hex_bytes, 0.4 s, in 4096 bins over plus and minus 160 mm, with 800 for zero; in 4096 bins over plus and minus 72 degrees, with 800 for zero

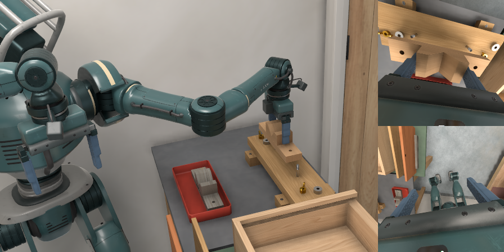R -279 455 709, 0 100 0, -82 0 -57, 110. L 201 702 1217, 0 100 0, 22 0 -98, 90. Base. Camera 882, -5 47 88, 99 11 0

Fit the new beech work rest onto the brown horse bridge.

80080080080080080000090D8019318047FF7EF467800800800
